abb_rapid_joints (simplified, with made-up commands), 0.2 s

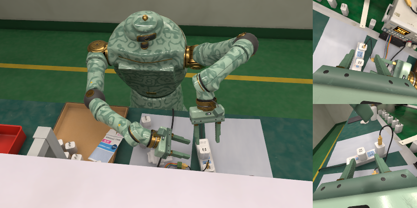R joints 116 -6 -76 50 -69 58 -69, 683 221 847, -4 92 -40, 100 4 -1, 56. L joints -6 141 49 90 -98 86 27, 699 292 941, 47 11 -87, 21 -98 0, 60. Torso joints 27. Camera 1291 222 1776, -66 -12 -74, -12 99 -4
T_ROB_R: MoveAbsJ [116.1,-5.6,-75.7,49.7,-69.0,58.4,-69.0], v10, fine, tool0;
T_ROB_R: g_MoveTo 55.6;
T_ROB_L: MoveAbsJ [-5.7,140.9,49.4,90.3,-98.0,85.9,26.8], v10, fine, tool0;
T_ROB_L: g_MoveTo 59.5;
Set_torso [27.4];

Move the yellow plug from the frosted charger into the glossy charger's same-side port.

Stop;
